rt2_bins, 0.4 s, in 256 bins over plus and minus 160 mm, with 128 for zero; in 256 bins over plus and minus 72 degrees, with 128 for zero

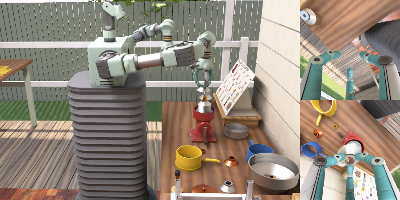R 525 -37 330, 0 -1 -100, -9 100 -1, 29, tips 0 -23 146, 20 12 146, -19 11 146. L 337 333 349, 0 0 -100, -11 -99 0, 55, tips 0 36 147, 31 -17 147, -31 -18 146. Base. Camera 301 -1629 861, -4 93 -36, 100 4 -1

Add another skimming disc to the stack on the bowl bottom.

0 134 144 121 128 128 129 229 128 128 127 127 128 128 128 128 128 128 128 128 128 128 128 155 128 128 128 128 128 128 128 128 128 128 128 128
